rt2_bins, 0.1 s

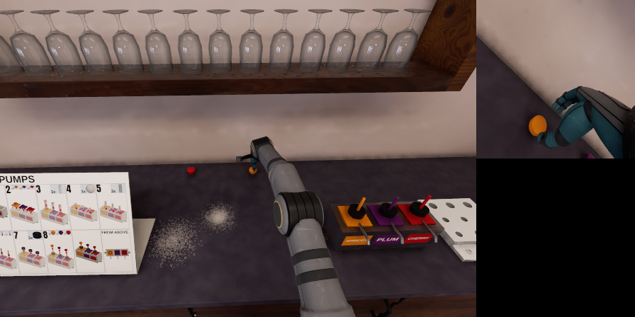R 740 60 57, 10 0 -99, 99 -5 10, 48, tips 13 9 104, 18 69 105, 3 70 105. Base. Camera 26 156 662, 78 -3 -63, -4 -100 0

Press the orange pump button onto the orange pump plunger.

0 128 128 122 128 128 128 102 128 128 128 128 128 128 128 128 128 128 128 128
